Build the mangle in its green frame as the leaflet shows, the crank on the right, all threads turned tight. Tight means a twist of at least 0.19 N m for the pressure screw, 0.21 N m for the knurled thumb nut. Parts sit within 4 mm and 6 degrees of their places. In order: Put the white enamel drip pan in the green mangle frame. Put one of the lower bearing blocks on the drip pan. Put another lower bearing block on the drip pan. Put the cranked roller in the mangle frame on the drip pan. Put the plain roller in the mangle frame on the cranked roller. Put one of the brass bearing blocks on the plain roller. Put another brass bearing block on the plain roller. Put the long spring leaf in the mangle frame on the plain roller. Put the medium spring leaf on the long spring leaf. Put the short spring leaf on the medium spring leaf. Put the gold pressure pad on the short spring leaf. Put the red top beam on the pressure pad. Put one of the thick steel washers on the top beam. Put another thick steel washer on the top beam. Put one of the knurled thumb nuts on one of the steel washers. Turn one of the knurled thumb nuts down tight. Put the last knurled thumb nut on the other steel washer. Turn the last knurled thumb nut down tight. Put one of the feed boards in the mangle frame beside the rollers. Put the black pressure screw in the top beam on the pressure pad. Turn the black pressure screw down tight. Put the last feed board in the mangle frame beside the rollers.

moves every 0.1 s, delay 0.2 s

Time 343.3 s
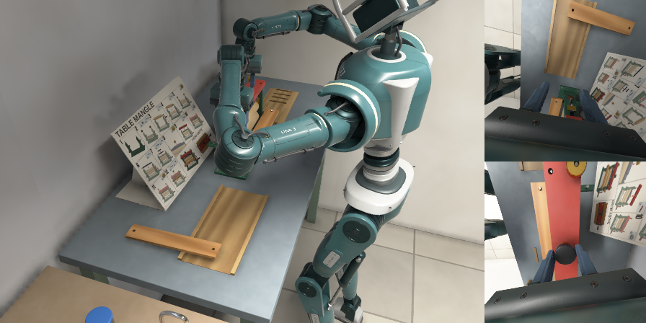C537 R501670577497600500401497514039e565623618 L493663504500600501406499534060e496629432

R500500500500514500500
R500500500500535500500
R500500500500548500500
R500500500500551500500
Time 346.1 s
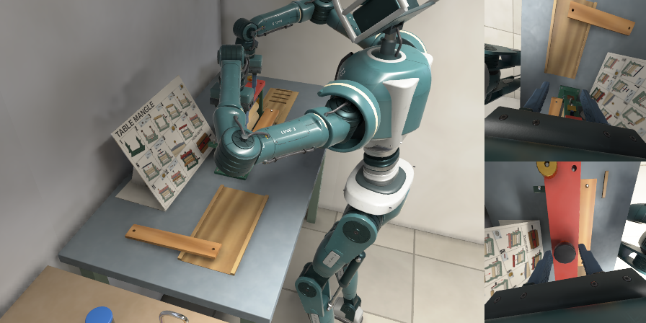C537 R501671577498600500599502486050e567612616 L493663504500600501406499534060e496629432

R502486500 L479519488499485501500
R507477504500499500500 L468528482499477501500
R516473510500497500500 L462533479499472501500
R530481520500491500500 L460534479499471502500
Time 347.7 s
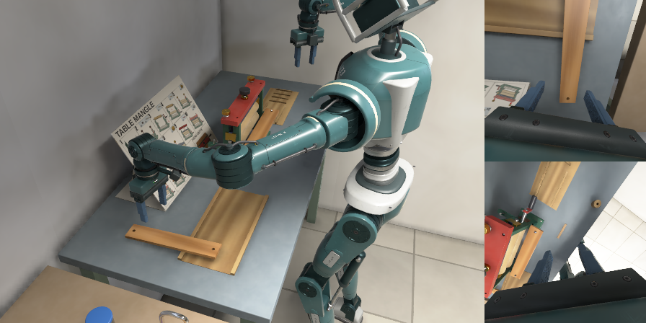C537 R558661613497600500590502543050e624617645 L434715473502600493455494411076e494641435

R529501518500491499500 L496519500
R515501509 L499510502
hold
hold
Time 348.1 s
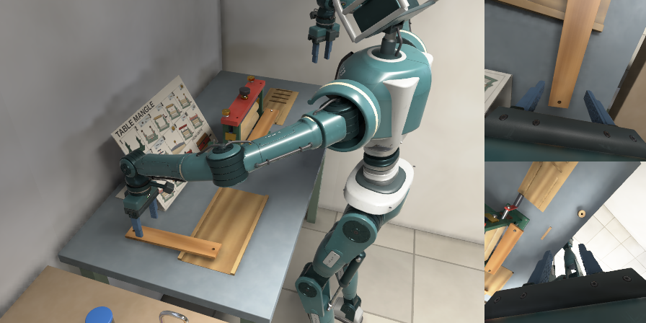C537 R573661622498600501582502557050e643624644 L429725471503600492466493406076e490646442

R500500500500500500500
hold
hold
hold
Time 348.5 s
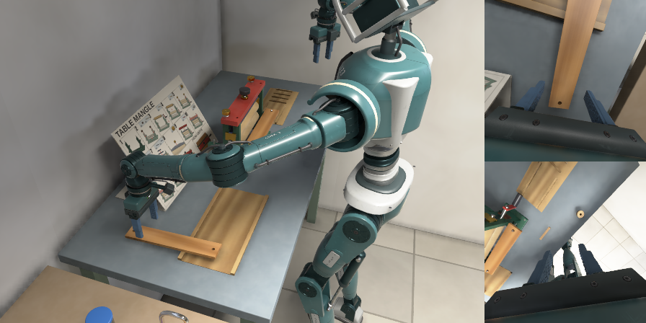C537 R573661623498600501582501557050e645625644 L429726471503600492466493406076e490647442

L507500498501500500490
L514501495
L521502492
L526502491
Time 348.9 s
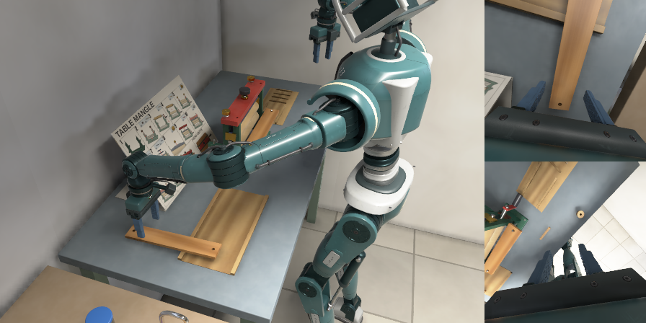C537 R573661623498600501582501557050e645625644 L431726470503600493466494406069e491646440

L528503490
L527504490
L523508492
L516512495
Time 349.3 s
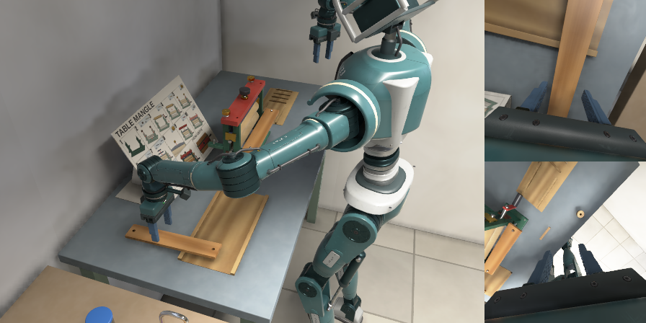C537 R574661623498600501582501557050e645625644 L442727466503600493466494406066e497644431

L509514497
L503513499
L500509500
L500505500
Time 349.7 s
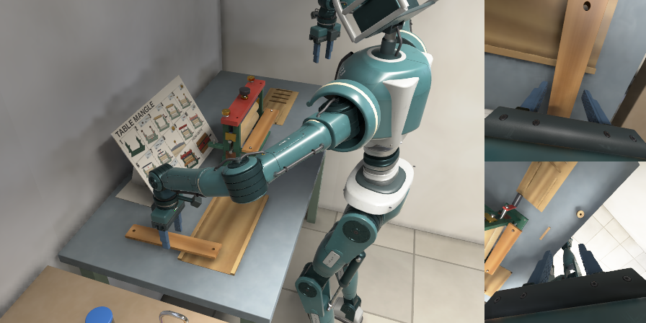C537 R573661623498600501582501557050e645625644 L448732464503600493466494406066e500644426

L500502500
hold
hold
L499500500500500500474
hold
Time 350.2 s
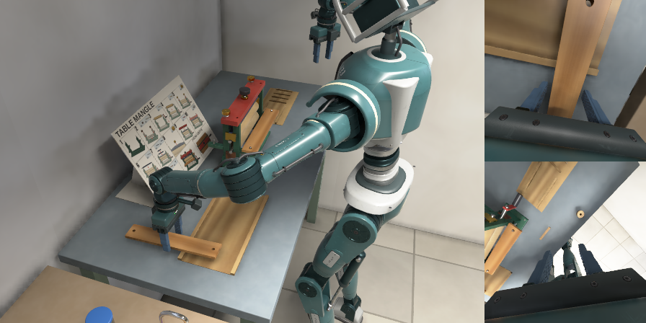C537 R573661623498600501582501557050e645625644 L448734464503600493466494406066e500645427

hold
hold
hold
hold
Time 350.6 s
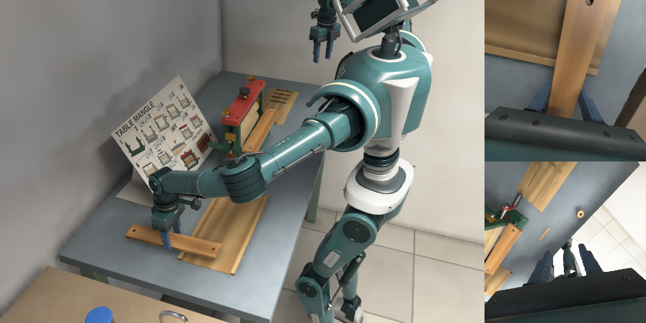C537 R573661623498600501582501557050e645625644 L448734464503600493466494406052e500645427

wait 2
L500494500
L500485500
L500470501
L499458504500499500500
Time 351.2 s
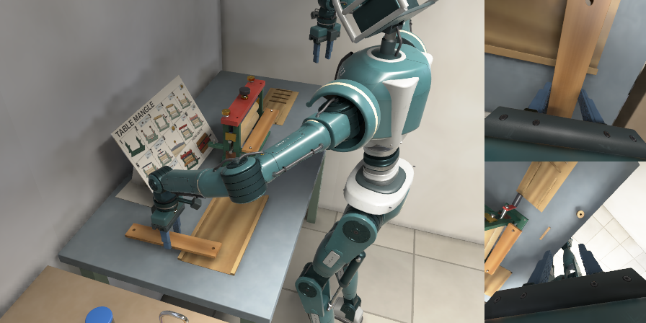C537 R573661623498600501582501557050e645625644 L448732464503600493466494406052e500645427

L497451511500494500500
L495449519499489500500
L493448525498485500500
L492447529498483500500e485490517
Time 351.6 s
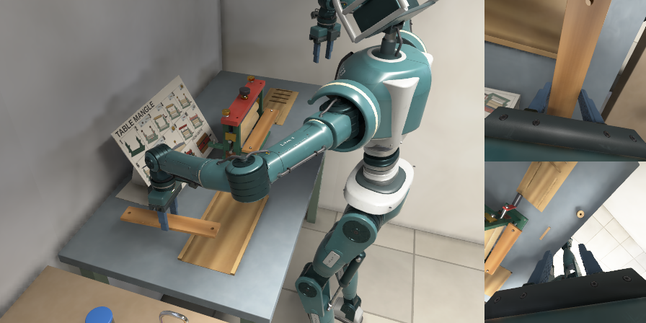C537 R574661623498600501582501557050e645625644 L447713467503600493472494404052e502641424

Re500500500 L491446530498482501500e483487521
L491448529498483501500e483488524
L492448529498483500500e483488527
L493449531498483500500e483483531
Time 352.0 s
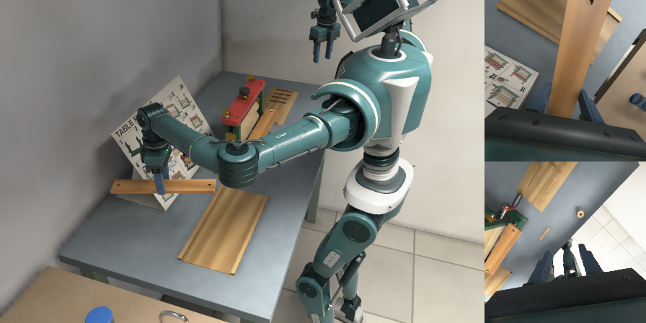C537 R573661623498600501582501557050e645625644 L444690480504600491497491400052e496637431

Re500497499 L496452536498482501500
L500458542498481501500
L505471550498481501500e488478539
L511484554498482500500e491476540
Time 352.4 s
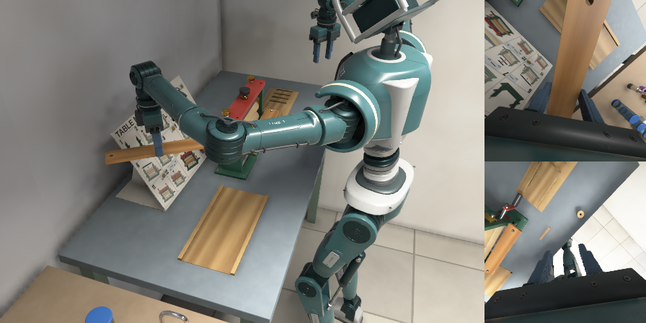C537 R573661623498600501582501557050e645625644 L442669494506599490524488404052e489631444

L515492557498483500500e493478542
L517498559498483500500e495484544
L518500559499483500500
L519502557499483499500
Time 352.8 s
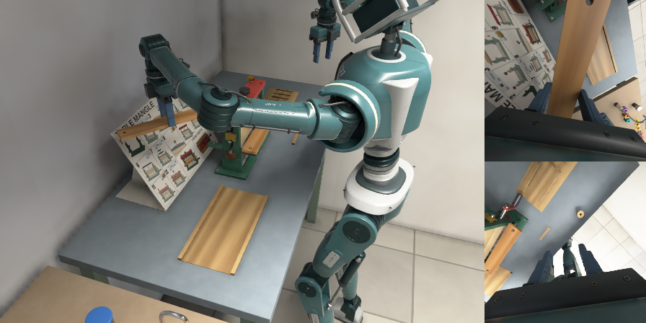C537 R573661623498600501582501557050e645624644 L447662518509599488549485414052e485621462

L522509555499482499500
L526517552498482499500
L530526544498482499500
L534533538499482499500
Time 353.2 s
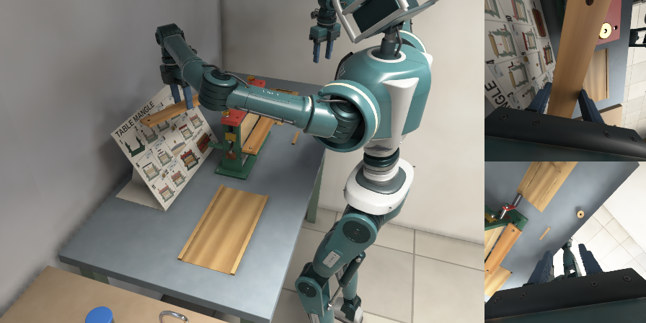C537 R573661623498600501582501557050e645624644 L456665542514598489570482430052e484619481

L535538532499482499500
L534540529499483499500
L532541526499484498500
L527538522500486499500
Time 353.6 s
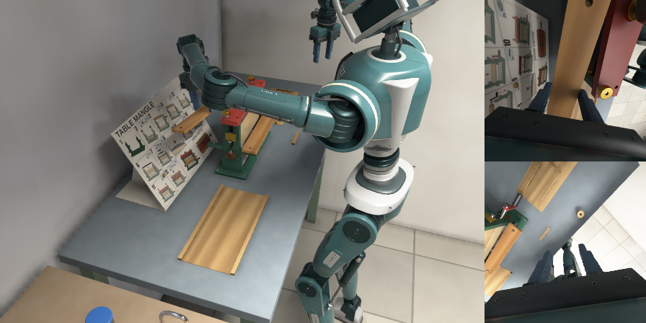C537 R573661623498600501582501557050e645624644 L471680559518598490585479452051e484625491

L516529513500492499500
L506520504
L500510500
hold
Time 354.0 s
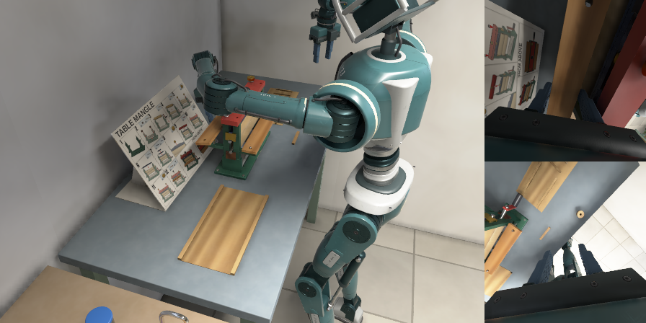C537 R573661623498600501582501557050e645624644 L481694566522597493592477467051e485632497

hold
hold
hold
L503500508
L506502516
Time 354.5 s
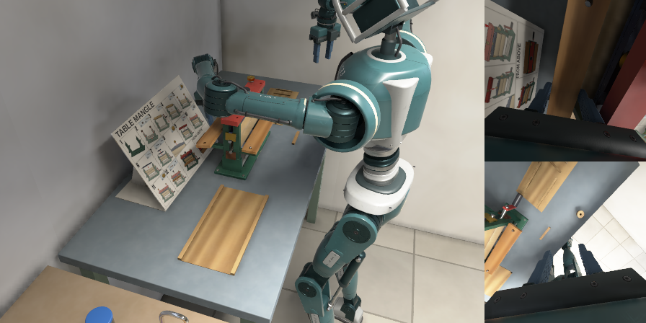C537 R573661623498600501582501557050e645624644 L481696566522597493591477467051e485634497

L509503524
L510503530500500501500
L511505532
L510507528
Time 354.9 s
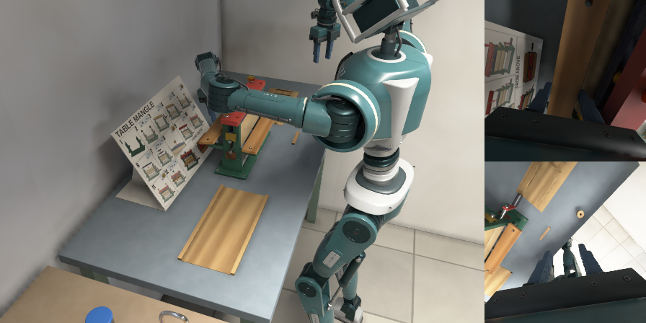C537 R573661623498600501582501557050e645624644 L483697574522597493591477467051e487635503

L506510517500499500500
L502512507
L500510502
L500507500
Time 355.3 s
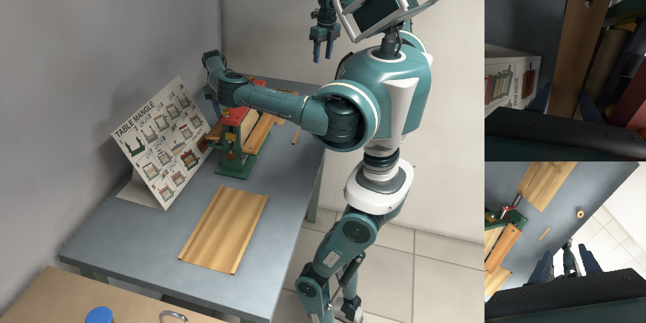C537 R574661623498600501582501557050e645624644 L487701584521597492592477467051e492637515

L500504500
hold
L501501500
hold
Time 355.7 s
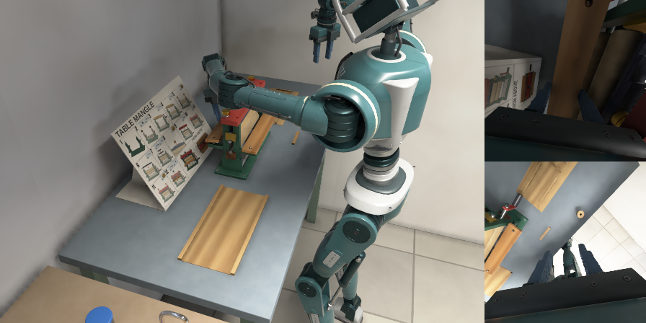C537 R573661623498600501582501557050e645624644 L487704584521597492592478468051e493639516

hold
L501503500
L501505500
L501505500
L501504500
hold
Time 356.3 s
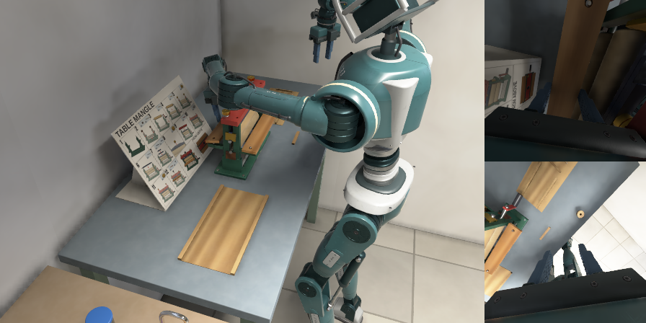C537 R573661623498600501582501557050e645624644 L487705584521598493592478467051e493640516

hold
L501502500499500500510
L501502500499500500509
hold
hold
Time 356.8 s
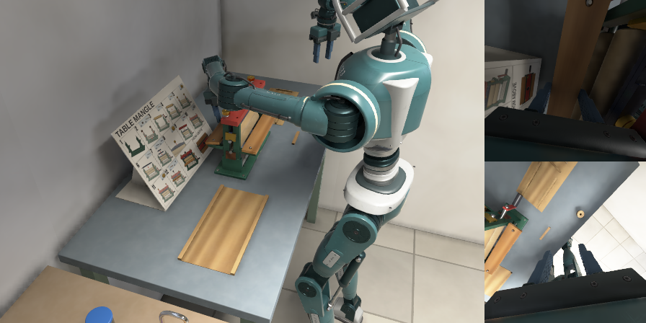C537 R573661623498600501582501557050e645624644 L487705584521598493592478467051e493640516

L499498499
L499492499501500500500
L498485500
L497478501
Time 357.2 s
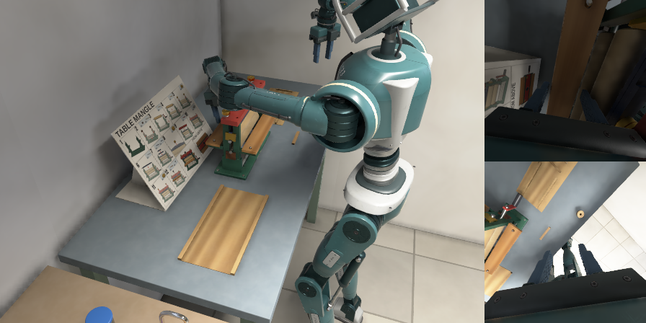C537 R574661623498600501582501557050e645624644 L487706584521597492592478467060e493640516

L496471501
L495461502
L494453502500501500500
L494447499500505501500
